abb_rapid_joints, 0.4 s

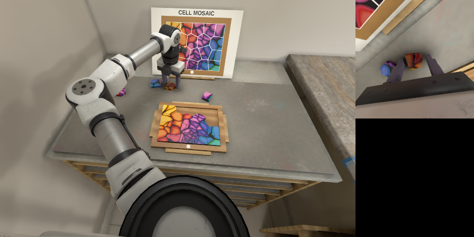R joints -49 91 89 80 89 91 -9, 829 91 41, 0 0 -100, -38 -93 0, 57. Torso joints 626. Base. Head 5 53. Camera 244 7 549, 60 5 -80, 9 -100 0
MoveAbsJ [-48.9,91.3,88.8,80.2,89.1,91.4,-9.4], vmax, fine, tool0;
g_MoveTo 57.3;
Set_torso [625.6];
Set_base [0.0,0.0,0.0];
Set_head [5.2,53.1];

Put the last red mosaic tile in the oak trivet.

MoveAbsJ [-49.1,91.2,88.9,80.6,89.2,91.4,-9.5], vmax, fine, tool0;
g_MoveTo 36.7;
Set_base [-0.1,-0.1,0.0];
Set_head [5.1,53.0];
